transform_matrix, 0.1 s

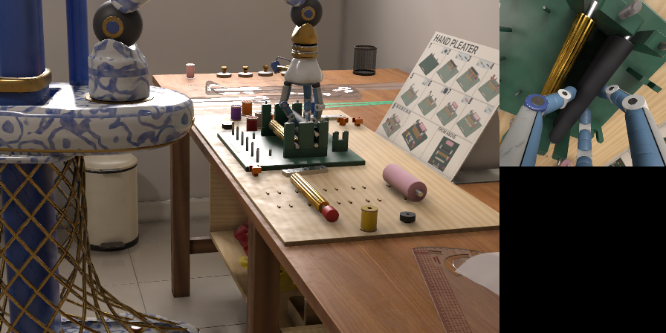R 487 -11 880, 0 -1 -100, 97 24 0, 33, tips 0 -18 149, 22 17 150, -21 17 150. Base. Camera 325 -1908 1338, 2 96 -29, 100 -2 2
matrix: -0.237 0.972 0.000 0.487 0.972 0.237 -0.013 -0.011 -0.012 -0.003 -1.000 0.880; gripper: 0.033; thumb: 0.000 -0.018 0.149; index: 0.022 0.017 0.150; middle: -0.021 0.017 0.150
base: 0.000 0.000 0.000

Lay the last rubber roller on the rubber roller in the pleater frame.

matrix: -0.237 0.972 0.001 0.487 0.971 0.237 -0.013 -0.011 -0.013 -0.003 -1.000 0.880; gripper: 0.031; thumb: 0.000 -0.019 0.149; index: 0.023 0.017 0.150; middle: -0.022 0.017 0.150
